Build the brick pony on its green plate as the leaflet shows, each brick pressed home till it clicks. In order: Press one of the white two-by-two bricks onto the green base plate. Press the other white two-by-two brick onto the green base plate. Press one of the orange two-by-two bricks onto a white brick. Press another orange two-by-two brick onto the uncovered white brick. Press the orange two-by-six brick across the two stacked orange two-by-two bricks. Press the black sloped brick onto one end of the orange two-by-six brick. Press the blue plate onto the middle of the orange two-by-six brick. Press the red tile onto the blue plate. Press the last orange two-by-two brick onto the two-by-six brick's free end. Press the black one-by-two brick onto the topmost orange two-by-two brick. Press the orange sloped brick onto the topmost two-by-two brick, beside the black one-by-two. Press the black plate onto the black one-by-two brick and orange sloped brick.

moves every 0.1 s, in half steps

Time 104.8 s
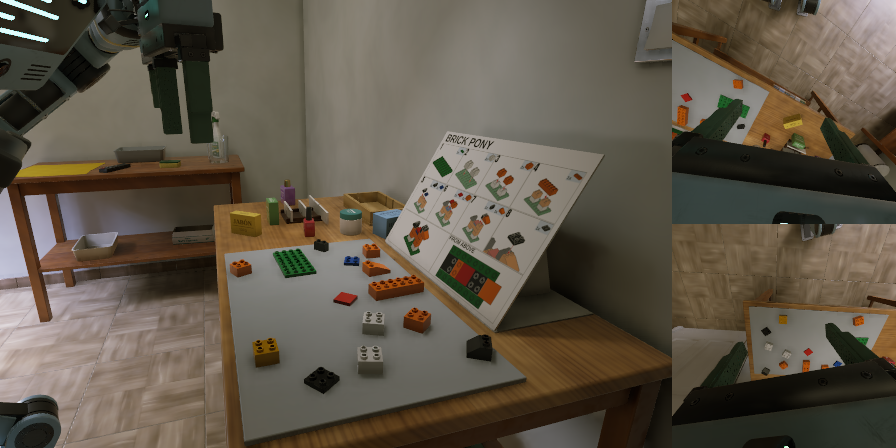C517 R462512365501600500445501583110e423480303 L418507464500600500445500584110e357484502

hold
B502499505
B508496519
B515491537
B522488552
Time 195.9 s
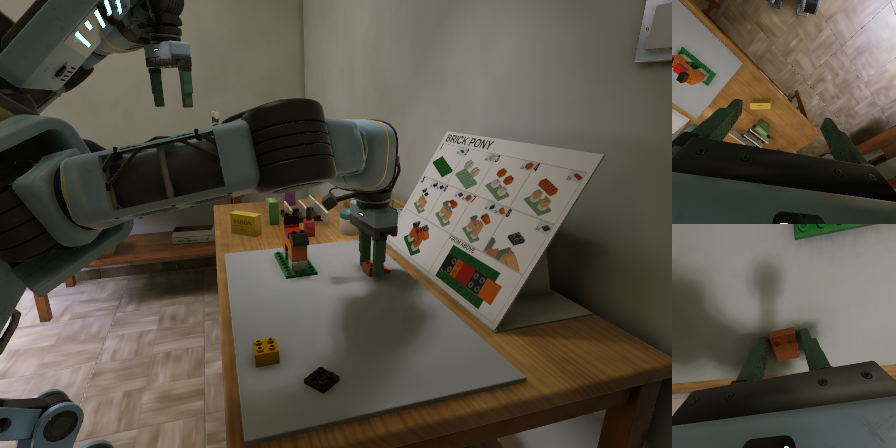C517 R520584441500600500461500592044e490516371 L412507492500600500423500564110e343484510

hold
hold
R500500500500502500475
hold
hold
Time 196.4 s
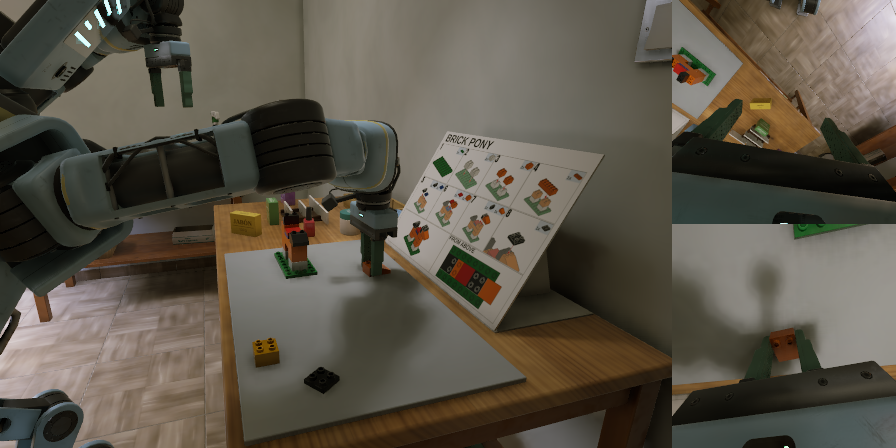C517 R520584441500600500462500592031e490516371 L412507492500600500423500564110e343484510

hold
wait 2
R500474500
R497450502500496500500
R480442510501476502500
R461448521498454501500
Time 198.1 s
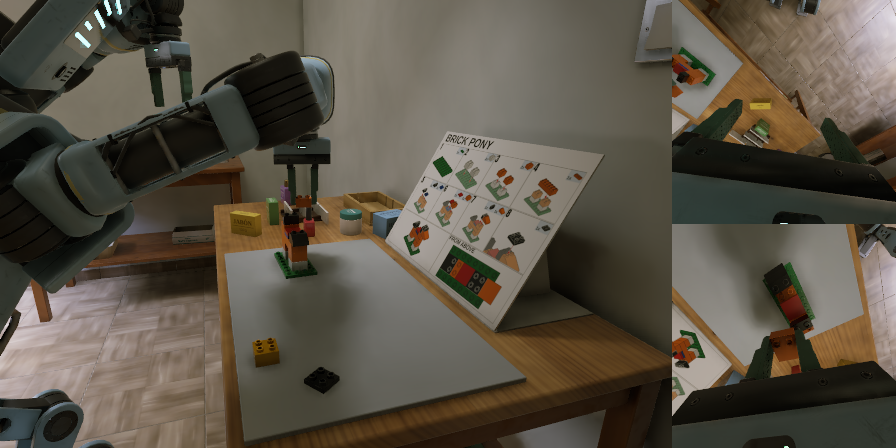C517 R484554459501600500400501491031e485503381 L412507492500600500423500564110e343484510

R456506524499458503500
R472516516501470502500
R485512507
R497504502500496500500
R500500500
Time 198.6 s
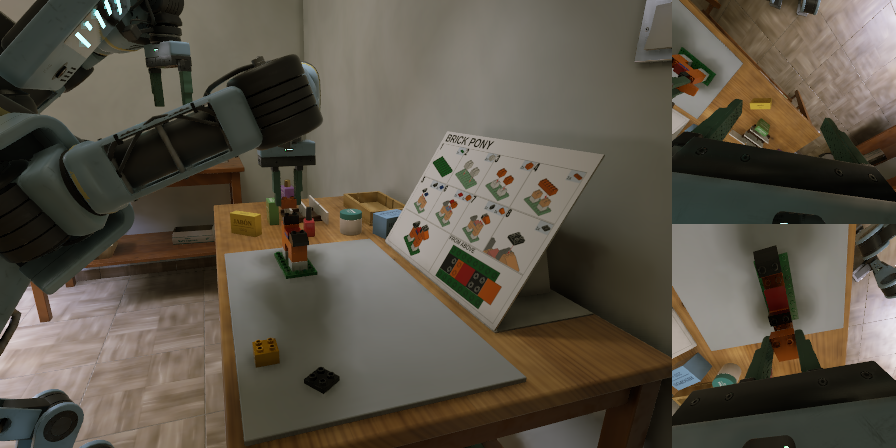C517 R477556462500600500405500467031e484504386 L412507492500600500423500564110e343484510

hold
hold
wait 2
R502510499
R501520497500502500500
R501532497
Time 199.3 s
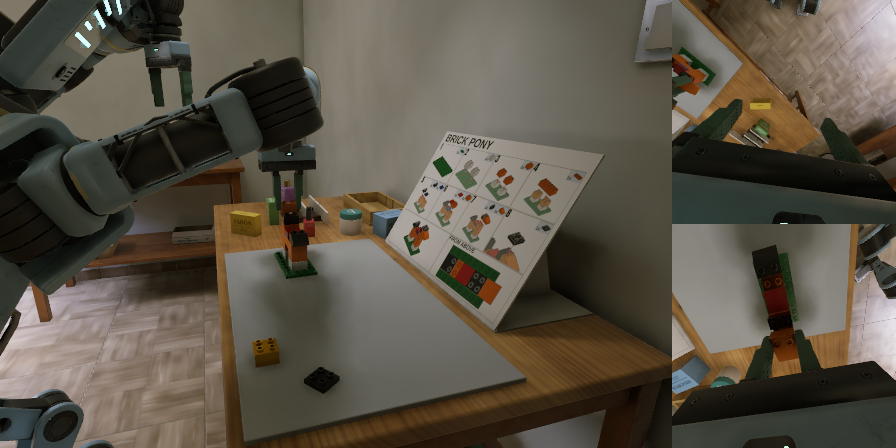C517 R477559462500600500405500468031e485504385 L412507492500600500423500564110e343484510

R502538499
R502526496
R501508494
R498504494
hold
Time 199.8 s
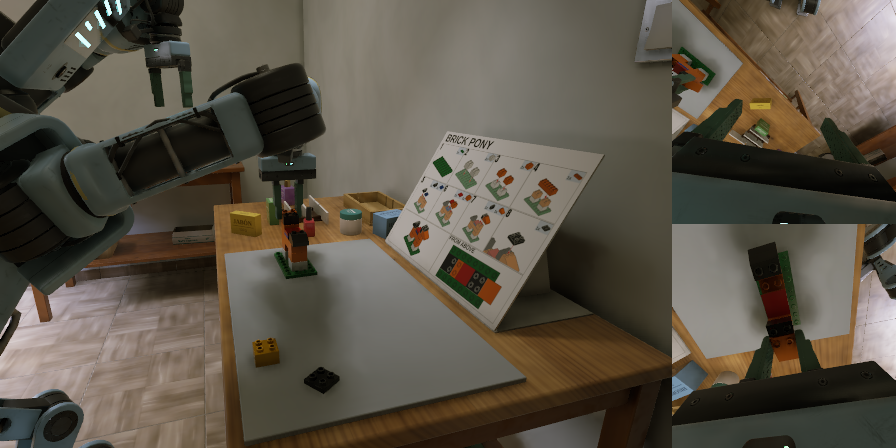C517 R478563461500600500405500468031e486506384 L412507492500600500423500564110e343484510

R502502499
R506504501
R504518502
R499532503
R499530503
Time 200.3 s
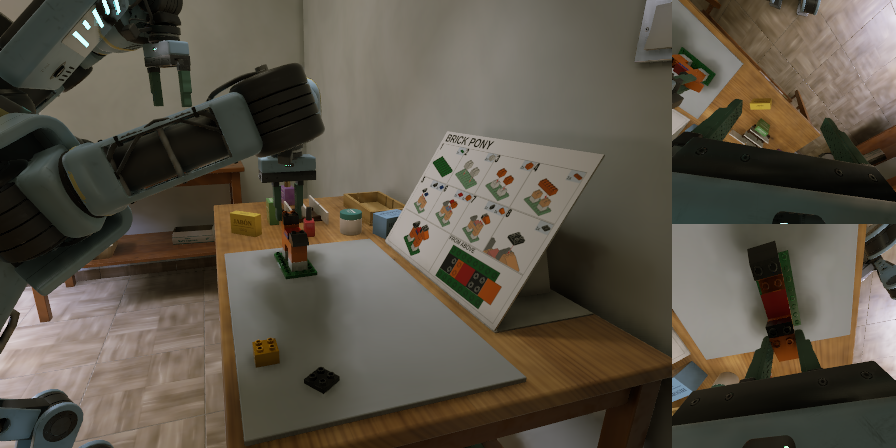C517 R477563461501600500405501468031e486506385 L411507492500600500423500564110e343484510

R501528502
R501516502
R501506502
R501504502
hold
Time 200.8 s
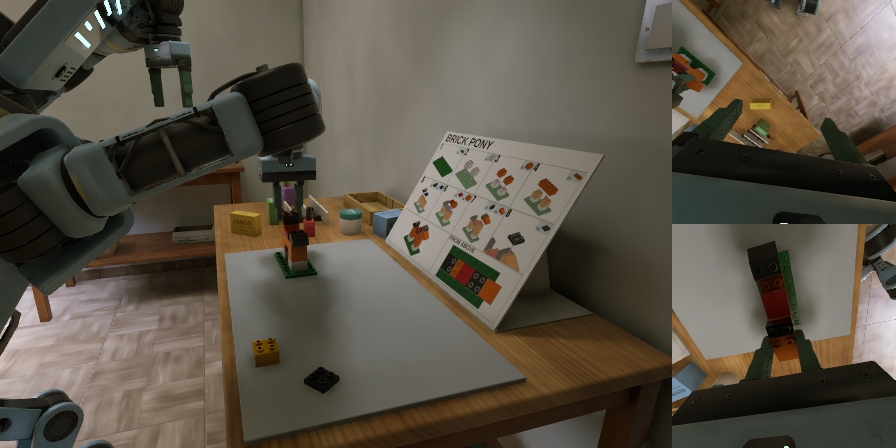C517 R478563461500600500405500468031e485506385 L412507492500600500423500564110e343484510

hold
R501504502500500500514
hold
hold
hold
hold
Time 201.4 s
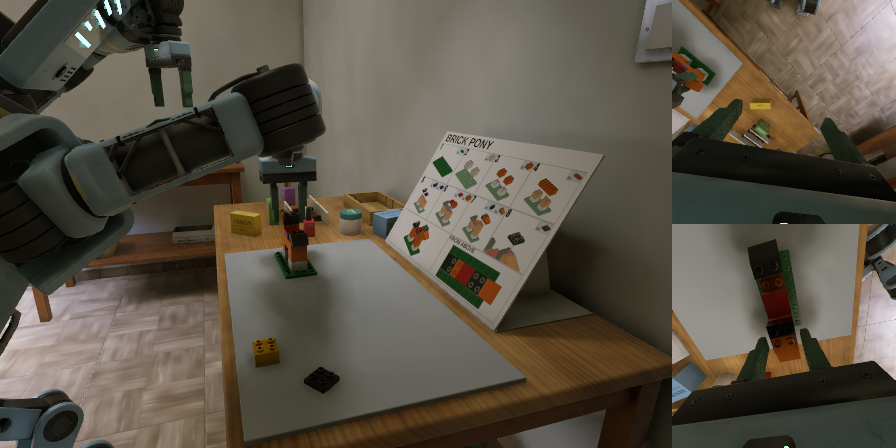C517 R478564461500600500405500468045e486506385 L412507492500600500423500564110e343484510

hold
hold
R500472500
R501448494
R507458462502494499500e503492460
R513486425500488500500e513514425
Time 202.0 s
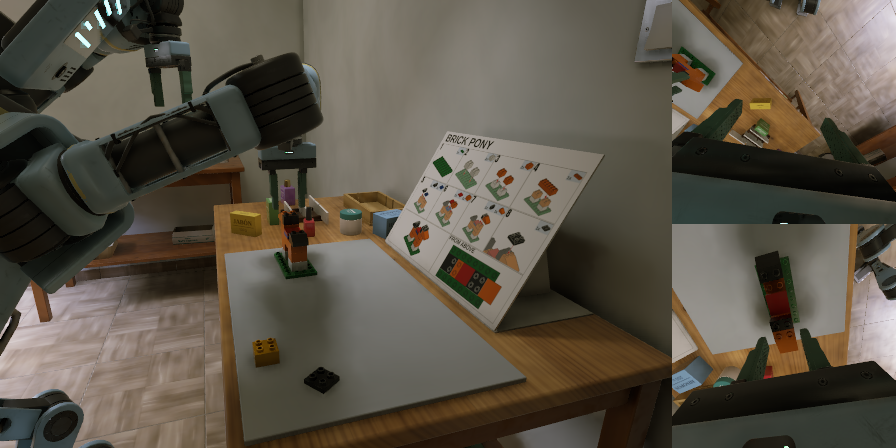C517 R478556458500600500406500467045e485504381 L412507493500600500423500564110e343484510

R521506403500484500500
R522514398500482500500
R520518394498482501500
R520522394498482501500
R521524396500482500500
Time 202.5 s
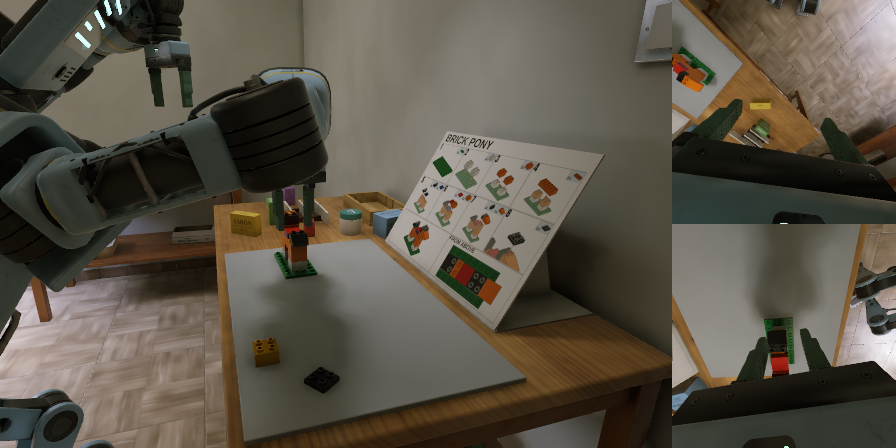C517 R484560431500600500412500452045e487512354 L412507492500600500423500564110e343484510

R521524396500484500500
R521524396498484501500
R521524396498482501500
R521524396498482501500
R519524397500482500500
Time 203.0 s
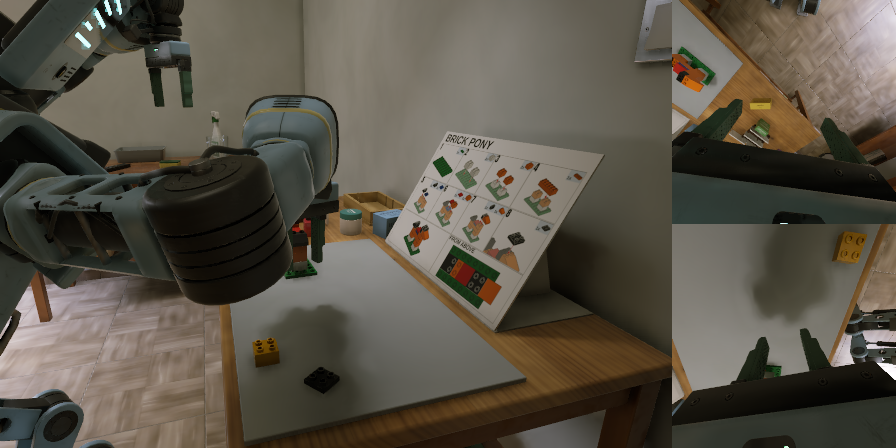C517 R489566405500600500420500440045e479528328 L412507492500600500423500564110e343484510

R520526399500484500500
R522526398498484501500e446566435
R521526396497482499500e441560443
R519526397499482498500e436552446
R520524406500484500500e440530451
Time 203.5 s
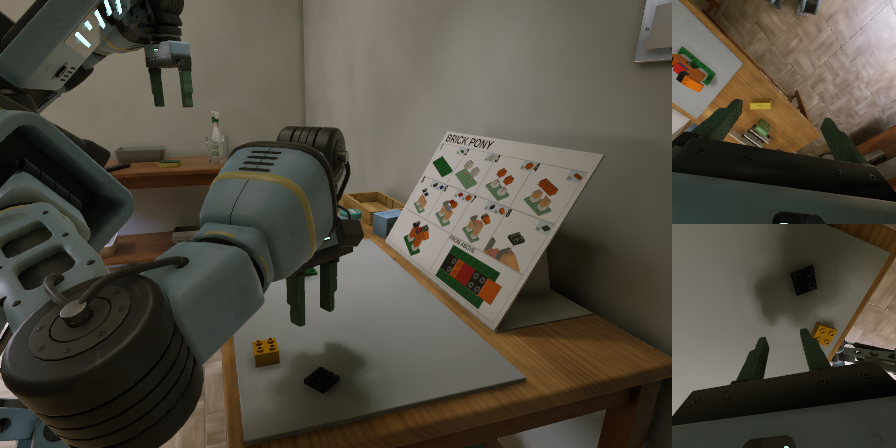C517 R496574375500600500433500426045e464546310 L412507492500600500423500564110e343484510

R518522417500486500500e443508456
R514516434499490498500e454498465
R509510451499492498500e470492479
R505506475e486490490
R503502493e495494496
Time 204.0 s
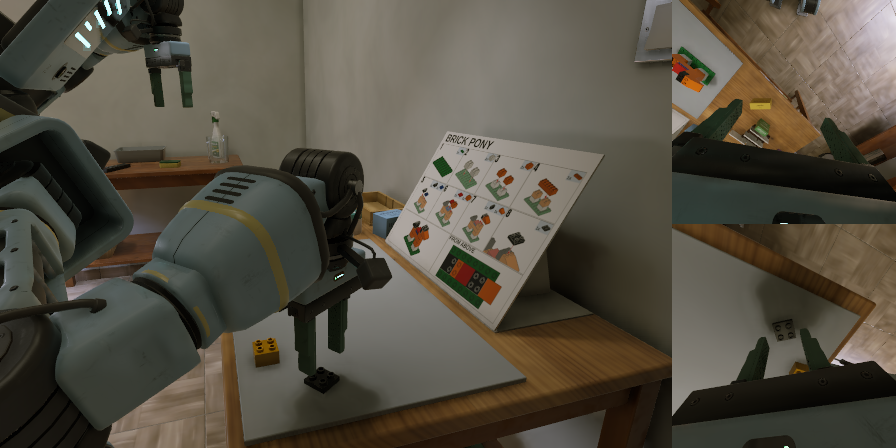C517 R499578359500600500439500420045e453546301 L412507492500600500423500564110e343484510

Re500500500
hold
R500500500
hold
hold
R498522501e495490496
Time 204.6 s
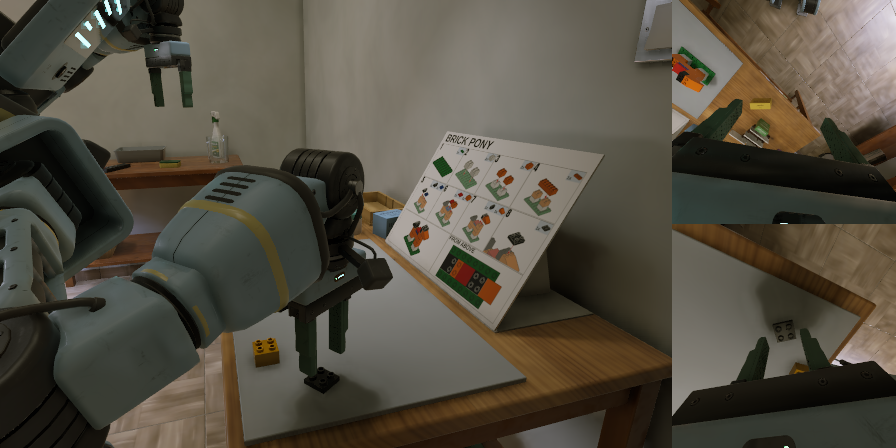C517 R499578359500600500439500420045e453546301 L412507492500600500423500564110e343484510

R496542500e486486490
R497538499
R497522499
R500510500
R500504500
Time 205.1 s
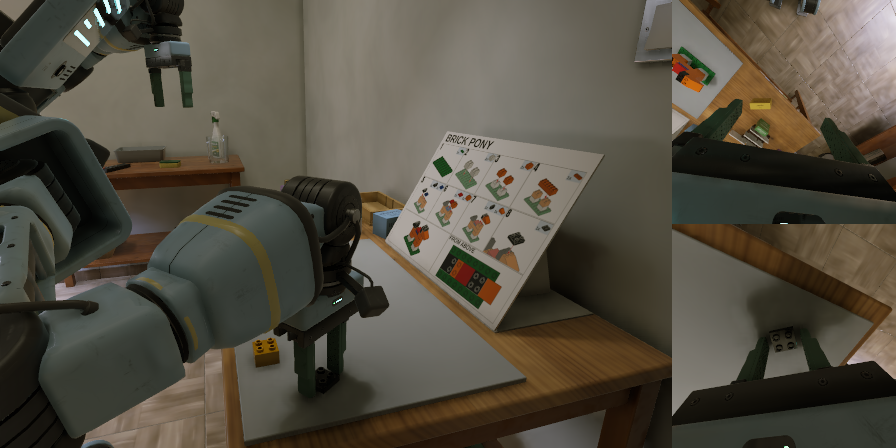C517 R499585359500600500439500420045e451545300 L412508492500600500423500564110e343484510

hold
R500500500500500500475
hold
hold
hold
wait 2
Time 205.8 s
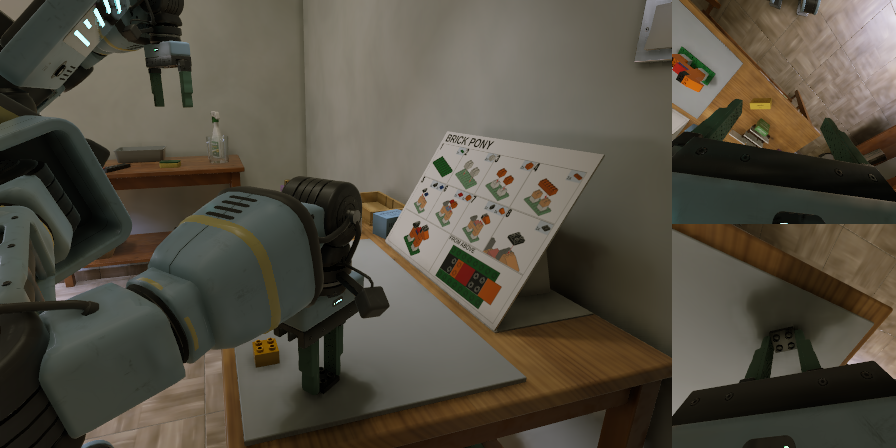C517 R499585359500600500439500420031e451545300 L412507492500600500423500564110e343484510

R500474500
R499450506500502500500
R494448535498506501500
R488456567498512501500
R484460586500516500500
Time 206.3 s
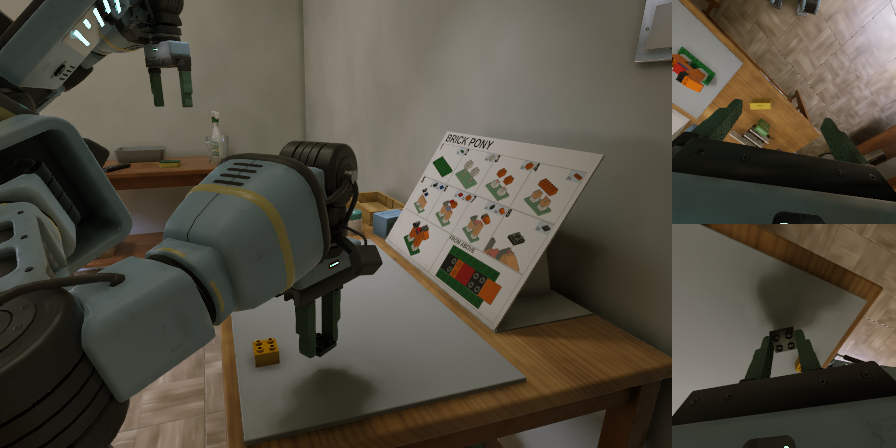C517 R497575366500600499436500423031e458542304 L412507492500600500423500564110e343484510

R481464596500518500500
R480466598500516500500
R481468600501516502500
R481470600501518502500
R481472600500518500500
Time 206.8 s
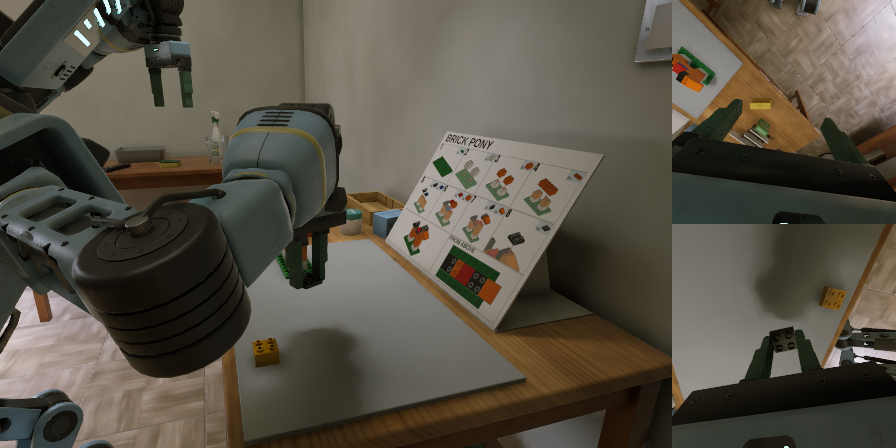C517 R492566393500600499424500435031e475533321 L412507492500600500423500564110e343484510

R481474603502518499500e553462582
R481474603502518499500e548468588
R480476601500516500500
R480478601500516500500
R481482603502518499500
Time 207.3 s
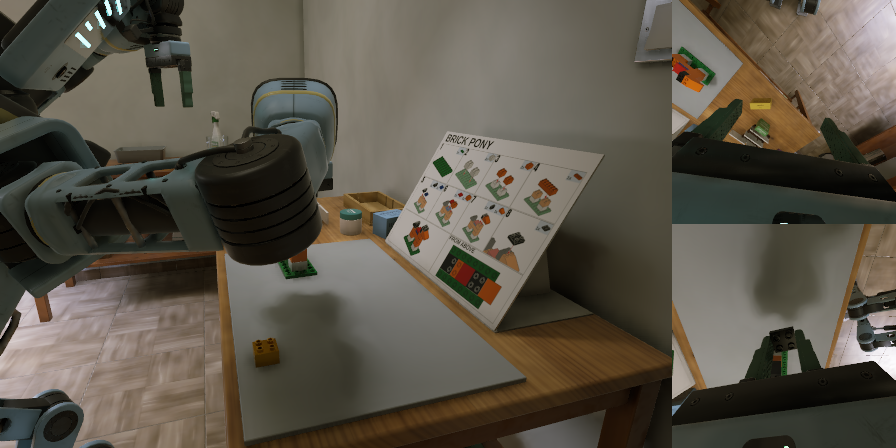C517 R486559420500600499415500448031e487523346 L412507492500600500423500564110e343484510

R481484603502518499500
R481486603500518500500e513474601
R482490602500516500500e507484600
R483498595502514499500
R483500585502514499500
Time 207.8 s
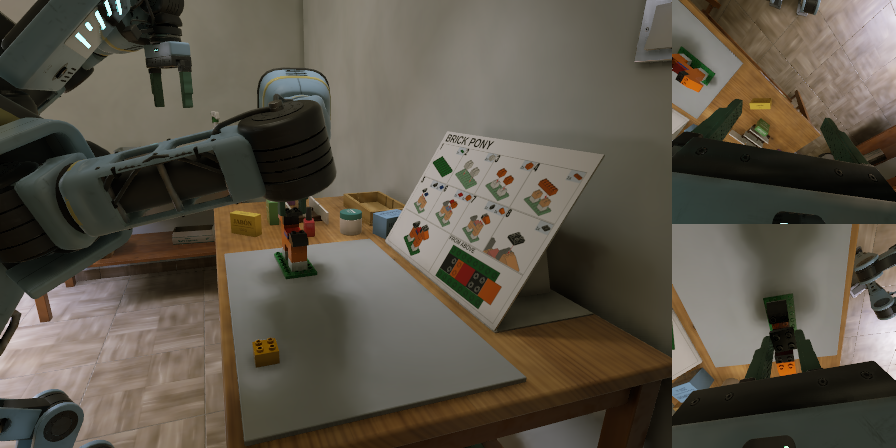C517 R481556448500600499408500462031e490516373 L412508492500600500423500564110e343484510

R487502565502512499500
R492506546500508500500
R496506524
R498502508
hold
